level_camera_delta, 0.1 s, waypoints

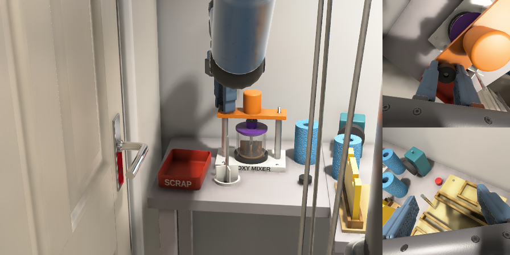R 590 471 1289, -41 63 66, 86 1 52, 94. L 72 524 1399, 0 100 0, 45 0 -89, 27. Base. Camera 666, -1 38 92, 100 1 0

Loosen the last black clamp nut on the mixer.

R499500500 L498500500500421500474 B499500500
